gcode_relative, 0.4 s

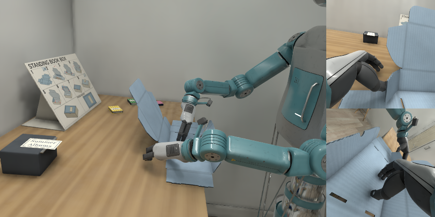R 531 -40 18, 18 -1 -98, 14 99 2, 47, tips 15 16 125, 21 78 125, 4 77 126. L 614 163 39, 21 -74 -64, -96 -27 0, 46, tips 15 -16 124, 21 -77 125, 4 -77 125. Base. Camera 601 870 439, 2 -95 -32, -100 -5 8

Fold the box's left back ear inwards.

T1 G91 G1 X0.0 Y0.0 Z0.0 A0.0 B0.0 C0.0 S48.8
T2 G91 G1 X-7.5 Y-41.7 Z-1.6 A0.5 B14.7 C0.2 S47.2
T2 M100 (thumb) 0.9 0.0 0.0
